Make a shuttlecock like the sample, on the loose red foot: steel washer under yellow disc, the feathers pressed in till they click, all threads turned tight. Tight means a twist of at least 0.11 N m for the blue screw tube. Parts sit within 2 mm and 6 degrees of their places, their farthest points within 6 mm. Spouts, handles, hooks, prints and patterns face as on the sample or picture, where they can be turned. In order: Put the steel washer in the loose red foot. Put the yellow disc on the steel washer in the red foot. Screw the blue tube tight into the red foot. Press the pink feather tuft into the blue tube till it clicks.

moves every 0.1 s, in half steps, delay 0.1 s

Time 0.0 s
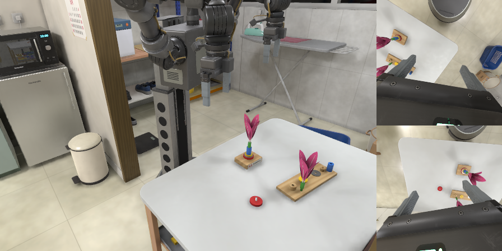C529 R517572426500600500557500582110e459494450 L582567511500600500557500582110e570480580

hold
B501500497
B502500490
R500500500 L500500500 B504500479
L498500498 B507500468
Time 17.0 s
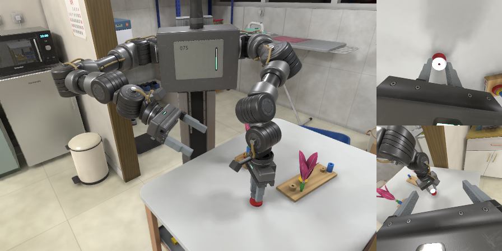C529 R503588392585542468465500406110e395562455 L546644396500600500486500599033e571553450

hold
L502502500
L502506500
L502510500
L502510500
L502510500
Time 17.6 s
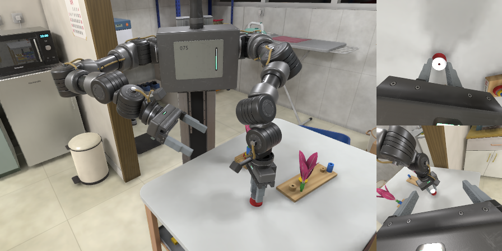C529 R503588392585542468465500406110e395562455 L547645396500600500486500599033e571554450

L500510500
L500508500
L500508500
L500510500
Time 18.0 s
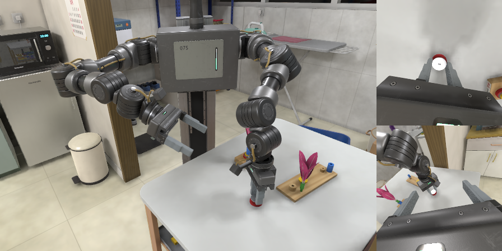C529 R503588392585542468465500406110e395562455 L547647396500600500486500599033e571555450

L500514500
L500516500
L500516500
L500510502
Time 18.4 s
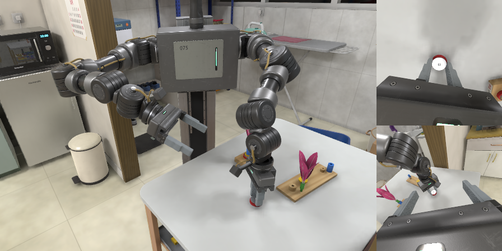C529 R503588392585542468465500406110e395562455 L547649396500600500486500599033e570557450

L500502502
hold
hold
L500498500500500500510
L500498500500500500509
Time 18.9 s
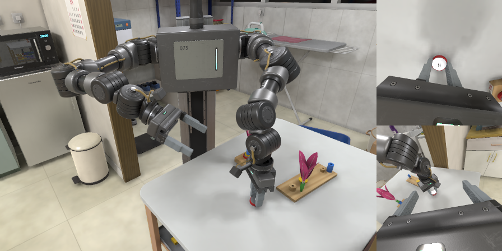C529 R503588392585542468465500406110e395562455 L547649396500600500486500599033e570557450

hold
L500498502
hold
hold
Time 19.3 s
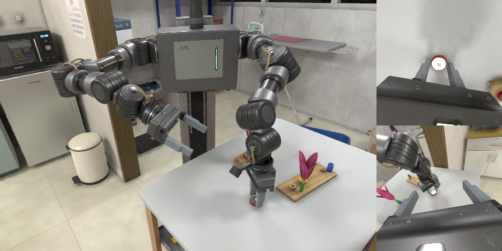C529 R503588392585542468465500406110e395562455 L547649396500600500486500599042e571556450

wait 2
L500492500500500500497
L502482502500498500500
L503470516500484504500
L505464535497466510500
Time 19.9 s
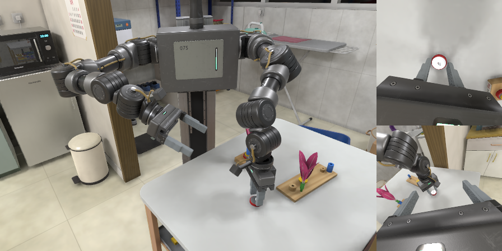C529 R503588392585542468465500406110e395562455 L547646396500600500484500599039e574553450

L513466561495452516500
L524470578492444519500
L538474579490438521500
L549482572488432521500e636506551
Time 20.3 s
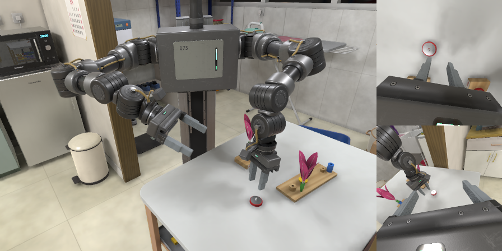C529 R503588392585542468465500406110e395562455 L550639410489599492449501586039e605551456

L564490557485432517500
L579494540485434515500
L593498517487444513500
L600502498487456509500
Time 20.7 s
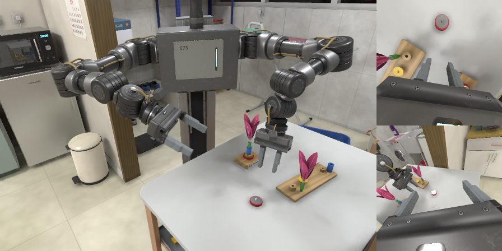C529 R503588392585542468465500406110e395562455 L566637421485595474414501551039e629553469

L598506478492470505500
L591508465494480502500
L569512463496488500500
L546514472498494500500
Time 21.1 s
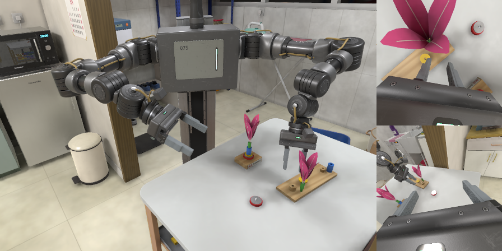C529 R503588392585542468465500406110e395562455 L586638415488593465405500532039e639556478

L523508484
L508502495500498500500
hold
hold
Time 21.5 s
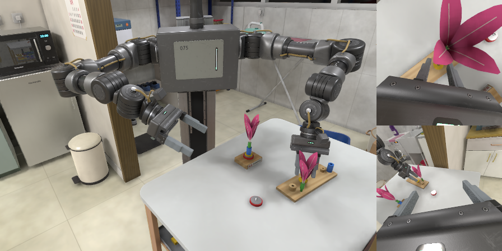C529 R503588392585542468465500406110e395562455 L591640413489593465405500530039e640557478

hold
hold
L498510500
L498520500
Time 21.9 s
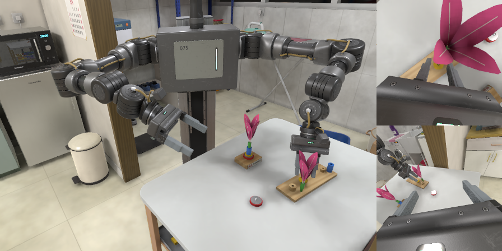C529 R503588392585542468465500406110e395562455 L590640412489593465405500530039e639558478

L500522500
L500516500
L500510500
L500506502
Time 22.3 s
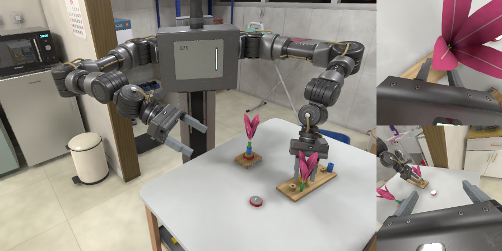C529 R503588392585542468465500406110e395562455 L590644412489593465405500530039e639560478

hold
hold
hold
L500500500500500500461
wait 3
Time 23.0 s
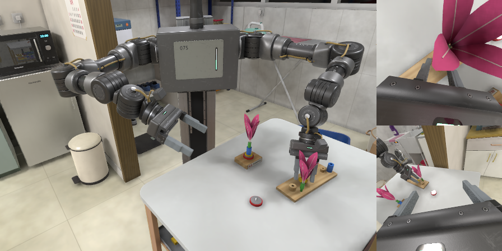C529 R503588392585542468465500406110e395562455 L590645413489593465405500530031e639560478

hold
hold
hold
hold
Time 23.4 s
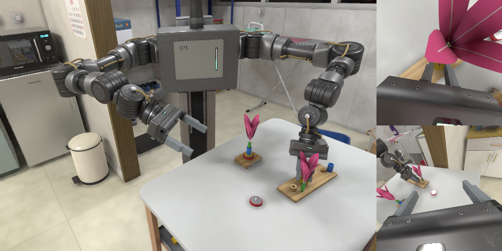C529 R503588392585542468465500406110e395562455 L590645413489593465405500530026e639560478

hold
hold
hold
hold
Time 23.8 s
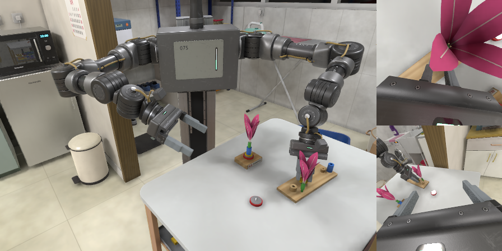C529 R503588392585542468465500406110e395562455 L590645413489593465405500530026e639560478

hold
hold
L500490500e500488498
L498478502
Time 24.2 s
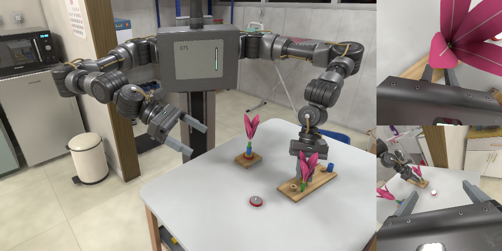C529 R503588392585542468465500406110e395562455 L590645413489593465405500530026e639559478

L490462505
L479454508500498500500
L455446511500496500500
L433444513500496500500
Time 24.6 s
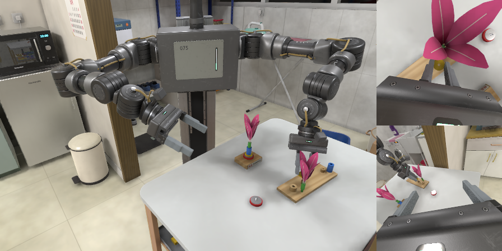C529 R503588392585542468465500406110e395562455 L587636414489593464404500529026e638554477

L417452508500494498500
L410468497500494500500
L407488483500492500500e420482444
L412506467500492500500
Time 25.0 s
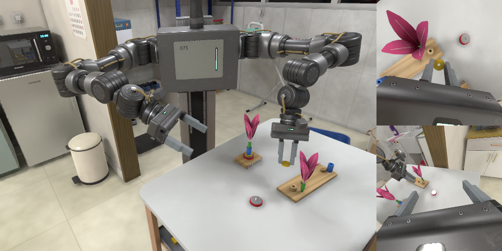C529 R503588392585542468465500406110e395562455 L569627414491593464403500525026e624549466

L421524456500494500500
L430538446500494500500
L442548441500494500500
L454552440498494500500
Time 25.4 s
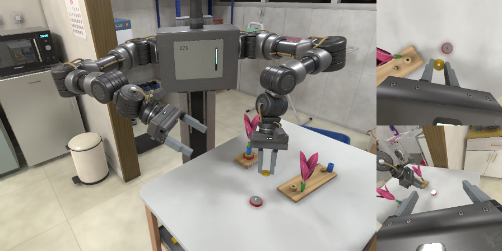C529 R503588392585542468465500406110e395562455 L552633404493593464402500520026e606553456

L472548452
L485538467498498502500
L495520484
hold
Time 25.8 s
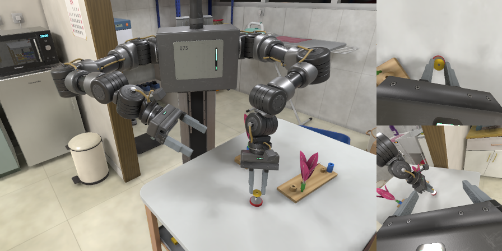C529 R503589392585542468465500406110e395562455 L547643395494593464401500517026e598559453

hold
hold
hold
L502504502
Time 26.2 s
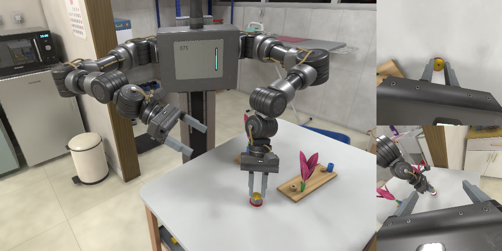C529 R503588392585542468465500406110e395562455 L547643395493593463401500517026e599559453

L502508506
L500510504
L500510502
L500508500
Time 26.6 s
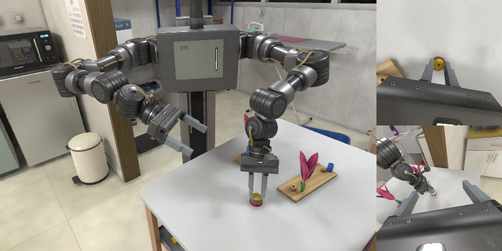C529 R503588392585542468465500406110e395562455 L547645395493593463401500517026e599561454

L500508500
L500508500
L500508500
L500508500
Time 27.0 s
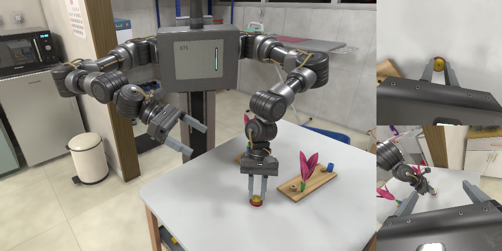C529 R503588392585542468465500406110e395562455 L547647395493593463401500517026e599562454

L500508502
hold
hold
hold
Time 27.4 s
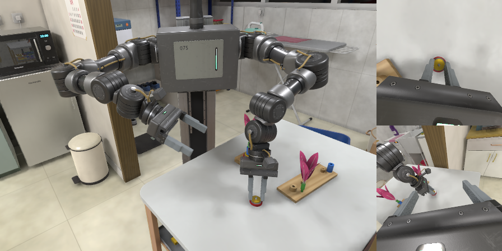C529 R503588392585542468465500406110e395562455 L547647395493593463401500517026e599562454

L500500498500500500510
L500498498
hold
hold
hold
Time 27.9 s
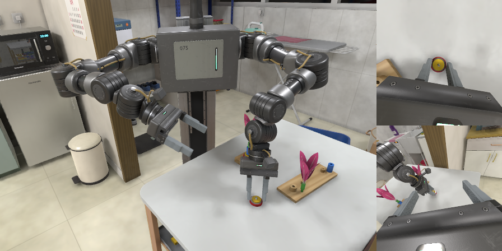C529 R503588392585542468465500406110e395562455 L547647395493593463401500517036e599562454

hold
R508512503500500500460 L500490500500500500494
R518524503500500500460 L504480504500496498500
R530540506500500500460 L517474519502486498500
R537550509500500500460 L531470537506474500500
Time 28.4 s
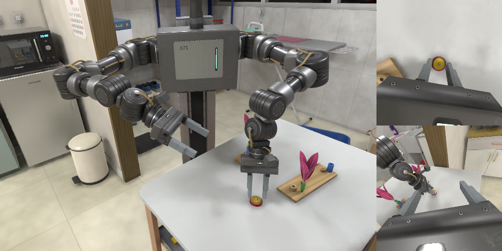C529 R506593393585542468465500406082e398565454 L548644397496593463401500512030e600560454

R541556509500500500471 L554466554508462501500e533468511
R543556509 L571462566510452501500e539452515
R543560509 L583464569512438501500e537430519
R545560510 L587468565514428503500e527418520
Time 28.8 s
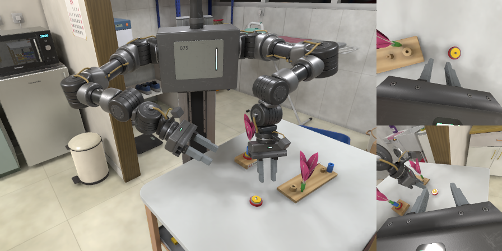C529 R516606395585542468465500406053e404573452 L562636410507595470403500477030e608550457

R544558507 L586474557514422505500e524426522
R544558507 L582480551513420507500e528444524
R544560507 L581482544513418509500e536462527
R544560505 L581486538513418511500e548482530
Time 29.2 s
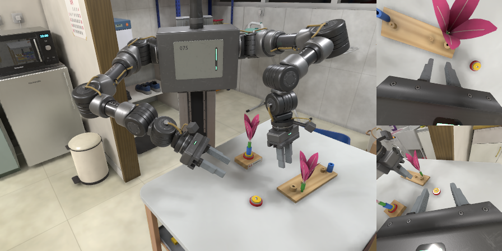C529 R525619396585542468465500406053e412582450 L580631421514598485432499427030e614538463

R544558505 L582488534511418513500e554484534
R546558506 L584492531507420513500e559488541
R546558506 L592494523505422512500e569502547
R544558503 L599500518503426512500e574518552
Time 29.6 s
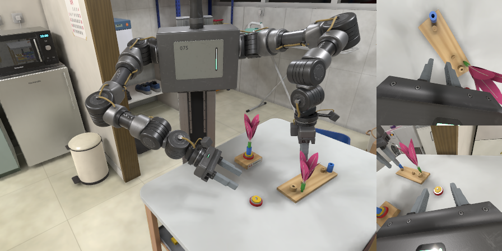C529 R535632397585542468465500406053e422590450 L598629427509600498486500401030e628536471

R542554499 L602512510501436512500e566522549
R540548497 L598524504499448510500
R530538496 L572532498499458508500
R520526496 L544536495498466504500
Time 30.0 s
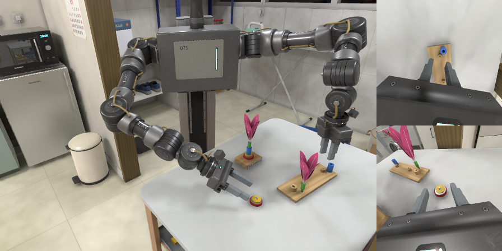C529 R543642397585542468465500406053e432596451 L618634429501600501527501404030e639542480

R510514497 L518522497498482502500
L504506498500494500500
hold
hold
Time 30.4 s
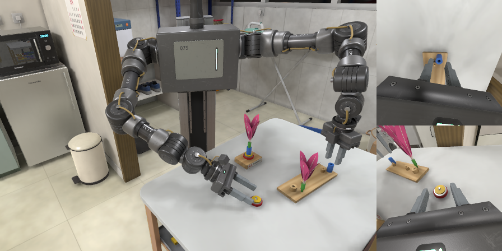C529 R545644397585542468465500406053e434597451 L621637428500600501536501407030e640544481

hold
L500500500
R506504498 L500506500
R521514494 L498520500
R527520492 L498526500
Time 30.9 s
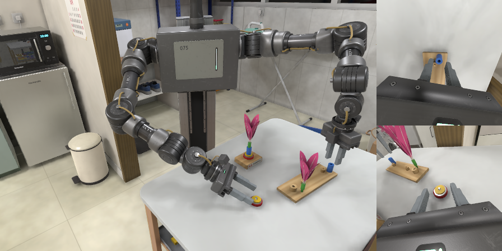C529 R546645396585542468465500406053e437598451 L621638428500600500535500406030e640545480

R517518493 L500524500
R504514498 L500518500
R498508502 L498510502
R498504502 L498504502
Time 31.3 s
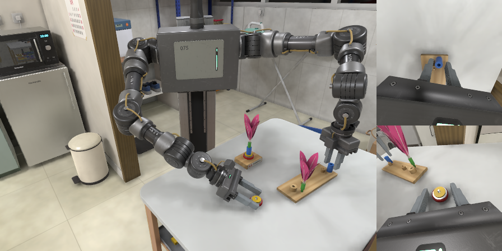C529 R549648395585542468465500406053e440599452 L621643428500600501535500406030e640548480

R500502500
hold
hold
L500500500
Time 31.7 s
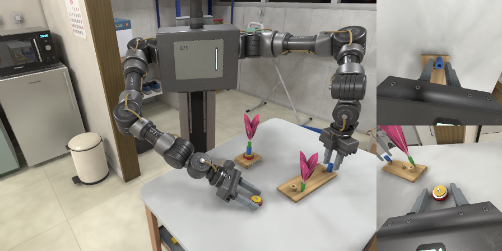C529 R549649395585542468465500406053e441599452 L621643428500600501535500406030e640548480

R498500500500500500493 L500500500500500500493
hold
hold
R500498500500500500493 L500500502500500500493
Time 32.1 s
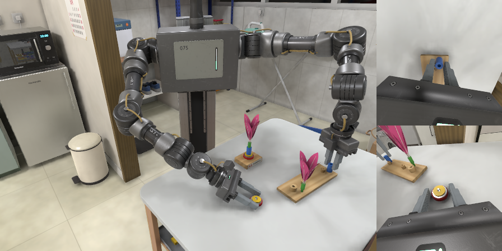C529 R549649395585542468465500406046e440599452 L621643428500600501535500406023e640548480

hold
R500498500500500500493 L500498500500500500493
R500500500
hold
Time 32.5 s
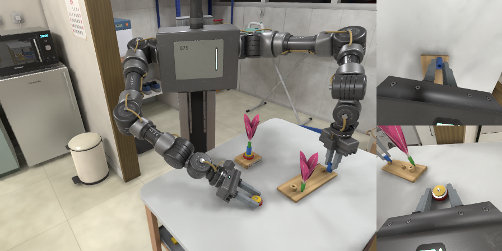C529 R549649395585542468465500406037e441599452 L621643428500600501535501406017e640548480

hold
R500500502500500500493
R500500500500500500504
hold
R500498500
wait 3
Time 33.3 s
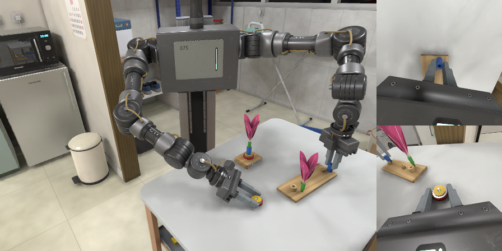C529 R549649395585542468465500406037e441599452 L621643428500600501535500406017e640548480

L498492500
L496484502500498500500
L486470503500490500500
L468458503500482500500
L440454501500474500500e483472489
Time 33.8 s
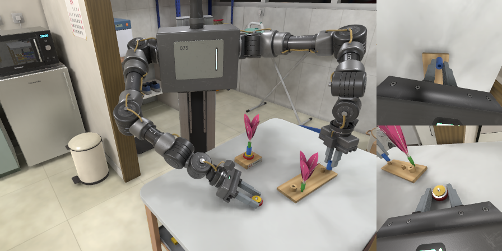C529 R549649395585542468465500406037e441599452 L619639429500600500540500408017e640545480

L416456499500466500500e470474476
L402464494500458500500e455472464
L399472486500450500500e443470457
L399478480500442500500e435482453
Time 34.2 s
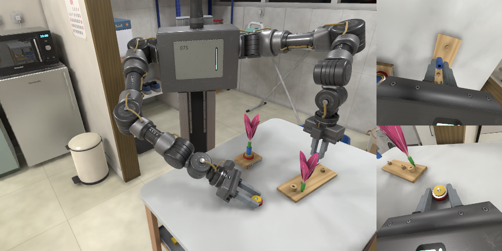C529 R549649395585542468465500406037e441599452 L600630428501600500563500423017e631539473

L400484472500434502500e435492455
L402490466500428502500e422490452
L405494460500428502500e414494451
L407498453500430500500e411508453
